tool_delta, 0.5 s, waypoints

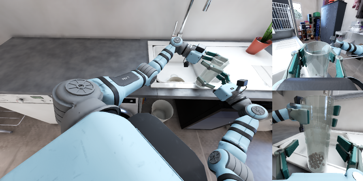R 385 377 351, -33 5 94, 95 0 33, 110. L 393 307 344, 82 11 -57, -57 0 -82, 64. Camera 1375, 0 83 55, 100 0 0

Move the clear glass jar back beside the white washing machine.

R500500421500501499500 L527486454519501498490
